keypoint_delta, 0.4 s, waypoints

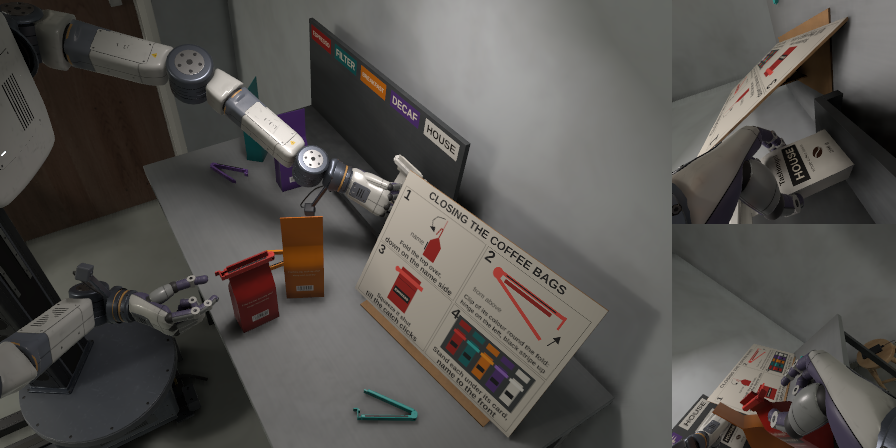R -232 745 565, 86 -8 51, 51 0 -86, 22, tips 15 21 125, 15 73 125, 7 44 74, -10 40 66, -21 40 59. L 157 748 821, 81 38 45, -49 0 87, 62, tips 16 -10 125, 24 -87 126, 7 -87 125, -11 -43 56, -22 -42 50. Base. Camera 891, 1 71 71, 100 -1 0

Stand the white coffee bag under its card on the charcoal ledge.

R500499500498501504503501497t500500500i500500500m500500500r500500499l500500500 L504506492507500488493500512t500480497i500510500m499510499r500500500l500500500 B500500500
